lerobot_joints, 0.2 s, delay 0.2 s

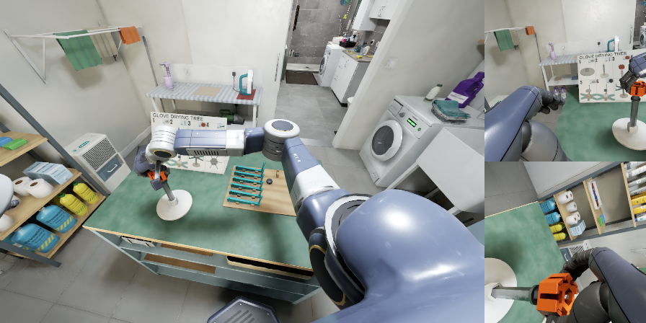R joints 15 87 -88 76 63 -53 -4, 618 28 1085, 40 -20 -90, 44 90 -1, 52, tips 16 12 124, 24 79 125, 7 79 125, -10 43 56, -22 42 51. L joints 5 106 108 83 -56 -112 -87, 516 351 1168, 15 -58 -80, -92 21 -32, 96, tips 15 12 123, 21 -106 124, 4 -106 125, -13 -107 122, -28 -104 102. Torso joints 665. Base. Camera 107 -40 1530, 63 -36 -69, -50 -87 0
{"right_j1.pos": 15.5, "right_j2.pos": 87.4, "right_j3.pos": -87.8, "right_j4.pos": 76.2, "right_j5.pos": 63.1, "right_j6.pos": -53.3, "right_j7.pos": -4.3, "right_grip.pos": 54, "right_thumb_x.pos": 15.6, "right_thumb_y.pos": 11.7, "right_thumb_z.pos": 124.5, "right_index_x.pos": 24.0, "right_index_y.pos": 78.9, "right_index_z.pos": 125.1, "right_middle_x.pos": 6.8, "right_middle_y.pos": 78.8, "right_middle_z.pos": 125.3, "right_ring_x.pos": -9.8, "right_ring_y.pos": 42.6, "right_ring_z.pos": 55.6, "right_little_x.pos": -21.9, "right_little_y.pos": 41.8, "right_little_z.pos": 50.6, "left_j1.pos": 5.3, "left_j2.pos": 106.2, "left_j3.pos": 107.7, "left_j4.pos": 83.0, "left_j5.pos": -55.9, "left_j6.pos": -112.4, "left_j7.pos": -86.6, "left_grip.pos": 100, "left_thumb_x.pos": 15.0, "left_thumb_y.pos": 12.0, "left_thumb_z.pos": 123.1, "left_index_x.pos": 21.1, "left_index_y.pos": -105.7, "left_index_z.pos": 124.2, "left_middle_x.pos": 4.0, "left_middle_y.pos": -106.3, "left_middle_z.pos": 125.3, "left_ring_x.pos": -12.5, "left_ring_y.pos": -106.9, "left_ring_z.pos": 121.6, "left_little_x.pos": -28.1, "left_little_y.pos": -104.4, "left_little_z.pos": 102.2, "t1.pos": 664.5, "forward.pos": 0.0, "left.pos": 0.0, "turn_left.pos": 0.0}

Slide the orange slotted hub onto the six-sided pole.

{"right_j1.pos": 15.4, "right_j2.pos": 87.5, "right_j3.pos": -88.2, "right_j4.pos": 75.9, "right_j5.pos": 63.2, "right_j6.pos": -52.9, "right_j7.pos": -4.2, "right_grip.pos": 39, "right_thumb_x.pos": 16.4, "right_thumb_y.pos": 29.7, "right_thumb_z.pos": 122.3, "right_index_x.pos": 23.4, "right_index_y.pos": 70.5, "right_index_z.pos": 124.1, "right_middle_x.pos": 6.5, "right_middle_y.pos": 69.7, "right_middle_z.pos": 123.3, "right_ring_x.pos": -10.0, "right_ring_y.pos": 42.0, "right_ring_z.pos": 56.1, "right_little_x.pos": -21.2, "right_little_y.pos": 41.0, "right_little_z.pos": 51.0, "left_j1.pos": 5.3, "left_j2.pos": 106.2, "left_j3.pos": 107.7, "left_j4.pos": 83.0, "left_j5.pos": -55.9, "left_j6.pos": -112.4, "left_j7.pos": -86.6, "left_grip.pos": 100, "left_thumb_x.pos": 15.0, "left_thumb_y.pos": 12.0, "left_thumb_z.pos": 123.1, "left_index_x.pos": 21.1, "left_index_y.pos": -105.7, "left_index_z.pos": 124.2, "left_middle_x.pos": 4.0, "left_middle_y.pos": -106.2, "left_middle_z.pos": 125.3, "left_ring_x.pos": -12.6, "left_ring_y.pos": -106.9, "left_ring_z.pos": 121.6, "left_little_x.pos": -28.2, "left_little_y.pos": -104.4, "left_little_z.pos": 102.2, "t1.pos": 664.6, "forward.pos": 0.1, "left.pos": 0.0, "turn_left.pos": 0.0}
